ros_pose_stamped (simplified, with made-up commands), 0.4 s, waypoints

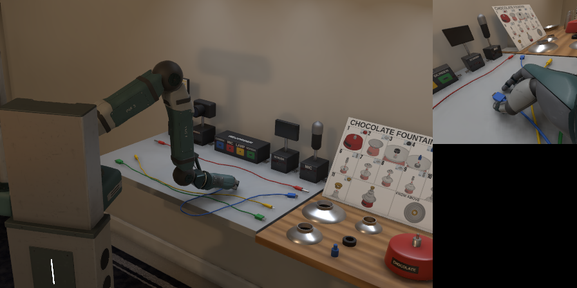R 489 -371 14, 82 -3 -57, -3 -100 1, 20, tips 15 23 124, 15 71 126, 7 43 73. Base. Camera -1421 -753 946, 91 20 -37, 22 -97 1
pose: {position: {x: 0.4894, y: -0.3708, z: 0.0140}, orientation: {x: 0.885, y: -0.011, z: 0.465, w: 0.013}}
gripper: {position: 0.0196}
thumb: {thumb_x: 0.0152, thumb_y: 0.0226, thumb_z: 0.1244}
index: {index_x: 0.0154, index_y: 0.0711, index_z: 0.1258}
middle: {middle_x: 0.0067, middle_y: 0.0433, middle_z: 0.0732}
base: {forward: 0.0000, left: 0.0000, turn_left: 0.000}

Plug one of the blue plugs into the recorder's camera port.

pose: {position: {x: 0.4499, y: -0.3814, z: 0.0582}, orientation: {x: 0.883, y: -0.039, z: 0.467, w: 0.031}}
gripper: {position: 0.0199}
thumb: {thumb_x: 0.0155, thumb_y: 0.0227, thumb_z: 0.1243}
index: {index_x: 0.0154, index_y: 0.0711, index_z: 0.1257}
middle: {middle_x: 0.0057, middle_y: 0.0432, middle_z: 0.0738}
base: {forward: 0.0002, left: 0.0000, turn_left: 0.000}
